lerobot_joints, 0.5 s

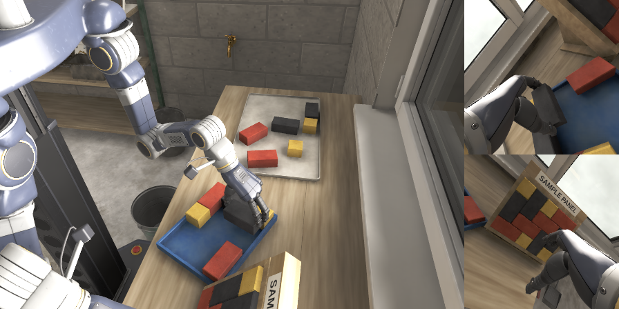R joints 91 18 -47 129 38 -105 -19, 340 -357 175, 0 0 -100, 100 0 0, 96, tips 15 -12 123, 21 106 124, 4 106 125, -13 107 122, -28 104 102. L joints -8 13 -19 105 2 -81 5, 452 23 83, -2 0 -100, -92 40 1, 93, tips 14 7 124, 24 -102 125, 7 -102 125, -10 -42 56, -22 -42 51. Torso joints 562. Base. Camera 572 -522 775, -19 73 -66, 98 21 -4
{"right_j1.pos": 90.9, "right_j2.pos": 18.1, "right_j3.pos": -47.3, "right_j4.pos": 128.9, "right_j5.pos": 38.3, "right_j6.pos": -105.5, "right_j7.pos": -19.1, "right_grip.pos": 100, "right_thumb_x.pos": 14.9, "right_thumb_y.pos": -12.0, "right_thumb_z.pos": 123.1, "right_index_x.pos": 21.1, "right_index_y.pos": 105.6, "right_index_z.pos": 124.2, "right_middle_x.pos": 3.9, "right_middle_y.pos": 106.3, "right_middle_z.pos": 125.3, "right_ring_x.pos": -12.6, "right_ring_y.pos": 106.7, "right_ring_z.pos": 121.6, "right_little_x.pos": -28.2, "right_little_y.pos": 104.3, "right_little_z.pos": 102.2, "left_j1.pos": -8.3, "left_j2.pos": 13.3, "left_j3.pos": -18.7, "left_j4.pos": 104.9, "left_j5.pos": 2.2, "left_j6.pos": -81.2, "left_j7.pos": 4.8, "left_grip.pos": 97, "left_thumb_x.pos": 14.5, "left_thumb_y.pos": 6.6, "left_thumb_z.pos": 124.0, "left_index_x.pos": 24.3, "left_index_y.pos": -101.7, "left_index_z.pos": 124.7, "left_middle_x.pos": 6.7, "left_middle_y.pos": -102.1, "left_middle_z.pos": 125.4, "left_ring_x.pos": -10.0, "left_ring_y.pos": -42.5, "left_ring_z.pos": 56.0, "left_little_x.pos": -21.8, "left_little_y.pos": -41.7, "left_little_z.pos": 51.1, "t1.pos": 562.0, "forward.pos": 0.0, "left.pos": 0.0, "turn_left.pos": 0.0}

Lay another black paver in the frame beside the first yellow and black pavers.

{"right_j1.pos": 90.9, "right_j2.pos": 18.1, "right_j3.pos": -47.3, "right_j4.pos": 128.9, "right_j5.pos": 38.3, "right_j6.pos": -105.5, "right_j7.pos": -19.1, "right_grip.pos": 100, "right_thumb_x.pos": 14.9, "right_thumb_y.pos": -12.0, "right_thumb_z.pos": 123.1, "right_index_x.pos": 21.1, "right_index_y.pos": 105.6, "right_index_z.pos": 124.3, "right_middle_x.pos": 3.9, "right_middle_y.pos": 106.3, "right_middle_z.pos": 125.3, "right_ring_x.pos": -12.6, "right_ring_y.pos": 106.7, "right_ring_z.pos": 121.6, "right_little_x.pos": -28.2, "right_little_y.pos": 104.3, "right_little_z.pos": 102.2, "left_j1.pos": -7.9, "left_j2.pos": 10.2, "left_j3.pos": -18.6, "left_j4.pos": 102.1, "left_j5.pos": 1.5, "left_j6.pos": -75.3, "left_j7.pos": 3.9, "left_grip.pos": 82, "left_thumb_x.pos": 18.5, "left_thumb_y.pos": -42.4, "left_thumb_z.pos": 122.0, "left_index_x.pos": 22.3, "left_index_y.pos": -73.7, "left_index_z.pos": 127.7, "left_middle_x.pos": 5.6, "left_middle_y.pos": -79.3, "left_middle_z.pos": 125.4, "left_ring_x.pos": -10.1, "left_ring_y.pos": -42.7, "left_ring_z.pos": 55.7, "left_little_x.pos": -21.5, "left_little_y.pos": -41.7, "left_little_z.pos": 51.2, "t1.pos": 562.2, "forward.pos": 0.1, "left.pos": 0.1, "turn_left.pos": 0.0}
